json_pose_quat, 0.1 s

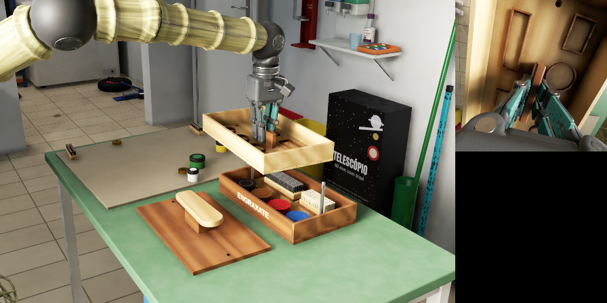R 884 -438 184, -1 0 -100, -100 -5 1, 14. Camera 291 -1533 633, 38 85 -37, 91 -41 0
{"arm": {"position": [0.884, -0.438, 0.184], "rotation": [0.003, 0.724, -0.690, -0.001], "gripper": 0.014}}

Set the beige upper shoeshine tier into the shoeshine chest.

{"arm": {"position": [0.902, -0.480, 0.181], "rotation": [0.003, 0.748, -0.664, -0.001], "gripper": 0.000}}
